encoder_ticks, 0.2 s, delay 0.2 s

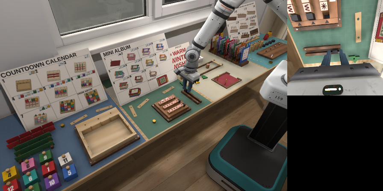R joints 62 47 110 0 23 128, 294 -442 774, 0 0 -100, -18 -98 0, 27. Torso joints 504. Base. Camera 1018 -24 1416, -51 -56 -65, -72 69 -3
2755,2578,3297,2048,2314,3506,27,504,0,0,2048

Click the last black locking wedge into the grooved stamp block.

2755,2579,3297,2048,2315,3506,6,504,0,0,2048
